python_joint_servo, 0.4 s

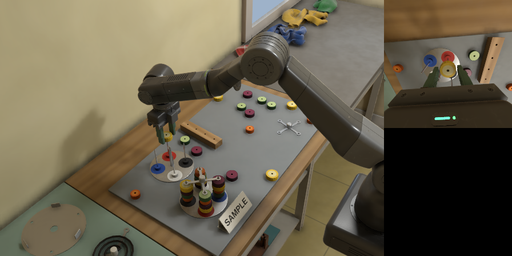R joints -16 60 47 0 72 16, 733 123 110, 0 0 -100, 1 -100 0, 46. Torso joints 449. Base. Camera -3 862 983, 50 -59 -63, -79 -60 -6
arm.servo_j([-0.277, 1.055, 0.817, -0.003, 1.264, 0.272])
arm.gripper.move(0.046)
torso.move(0.449)
base.move(0.000, 0.000, 0.000)

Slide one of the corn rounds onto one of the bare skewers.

arm.servo_j([-0.276, 1.051, 0.802, -0.003, 1.283, 0.271])
